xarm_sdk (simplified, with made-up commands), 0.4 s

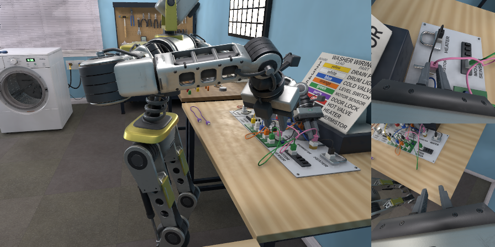R 414 -321 274, 25 52 -81, 90 -44 0, 28. L 618 132 58, 29 -60 -74, -90 -43 0, 17. Base. Camera 352 -935 515, -24 89 -39, 97 26 0
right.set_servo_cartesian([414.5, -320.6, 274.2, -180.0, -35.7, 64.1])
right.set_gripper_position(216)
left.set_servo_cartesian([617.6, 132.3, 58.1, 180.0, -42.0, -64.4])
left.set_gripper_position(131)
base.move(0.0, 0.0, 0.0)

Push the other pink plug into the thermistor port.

right.set_servo_cartesian([414.6, -320.5, 274.6, -180.0, -35.6, 64.1])
left.set_servo_cartesian([618.2, 129.9, 49.3, 179.6, -40.9, -63.1])
left.set_gripper_position(0)
base.move(-0.3, 0.2, 0.1)
